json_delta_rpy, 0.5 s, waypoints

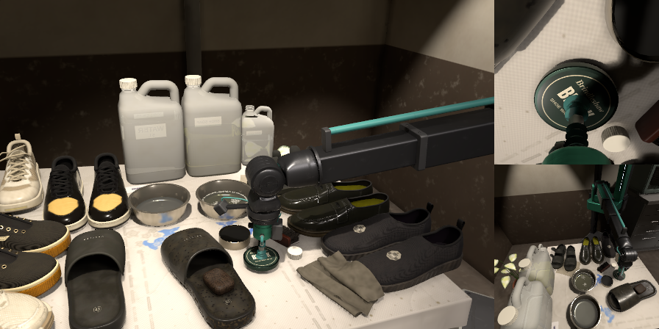R 701 543 17, 0 0 -100, 41 -91 0, 0. Camera 397 1209 573, 42 -81 -42, -89 -47 2

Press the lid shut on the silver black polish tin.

{"arm": {"position": {"x": 50.3, "y": -24.4, "z": 65.3}, "rotation": {"roll": 0.0, "pitch": 0.0, "yaw": -0.1}}}
